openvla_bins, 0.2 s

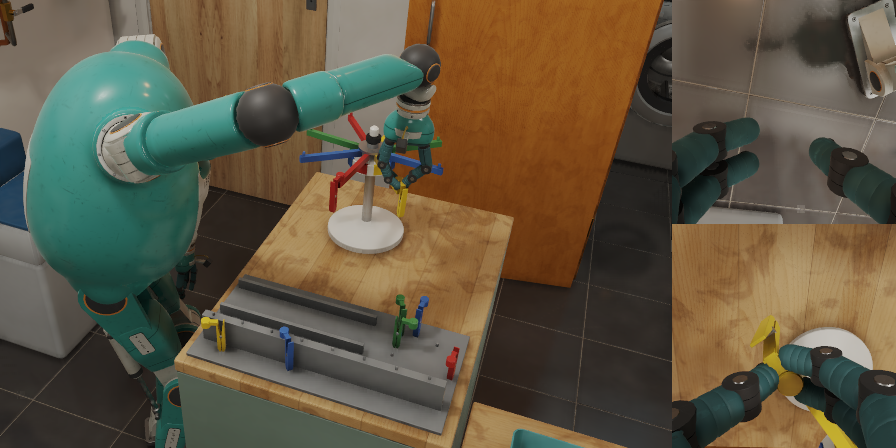R 122 -83 1331, -8 79 61, -97 -20 13, 1, tips 0 -10 143, 12 4 145, -12 12 145. L -469 204 2186, -11 85 51, -17 49 -85, 30, tips 0 24 146, 12 -23 147, -12 -23 147. Base. Camera 1829, 5 -81 -58

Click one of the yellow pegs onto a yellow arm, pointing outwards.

129 124 125 124 132 129 0 128 121 133 128 134 132 128 133 131 128 128 128 128 128 128 62 128 128 128 128 128 128 128 128 128 128 128 128
